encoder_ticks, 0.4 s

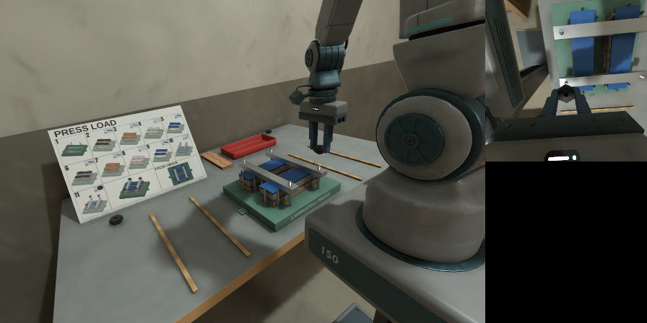R joints 98 7 -14 142 3 32 -118, -46 -275 168, 0 0 -100, 7 -100 0, 30. Torso joints 585. Base. Camera 416 104 404, -45 -79 -42, -84 53 -10
3158,2123,1887,3663,2086,2409,700,30,585,0,0,2048

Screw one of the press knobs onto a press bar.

3173,2183,1896,3681,2125,2335,659,16,585,0,0,2048
